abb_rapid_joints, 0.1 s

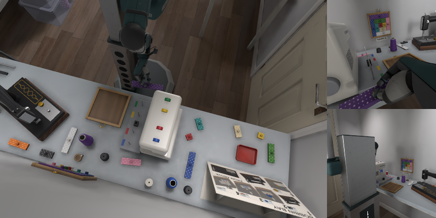R joints 81 88 135 -101 62, 148 -312 105, 61 -44 -66, -58 -81 0, 2, tips 16 36 125, 16 61 125, 7 44 67. Torso joints 838. Base. Camera 335 -792 1141, -5 33 -94, 96 28 5
MoveAbsJ [80.8,88.1,135.1,-101.4,62.1], vmax, fine, tool0;
g_MoveTo 1.6;
Set_thumb [15.7,35.6,124.5];
Set_index [15.9,60.7,125.1];
Set_middle [6.6,43.7,67.1];
Set_torso [837.6];
Set_base [0.0,0.0,0.0];

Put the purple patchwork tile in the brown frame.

MoveAbsJ [80.7,88.1,135.1,-101.5,62.1], vmax, fine, tool0;
g_MoveTo 0.0;
Set_thumb [16.0,40.0,123.3];
Set_index [16.5,56.1,123.8];
Set_middle [6.6,43.8,67.3];
Set_base [-54.2,1.4,-3.2];
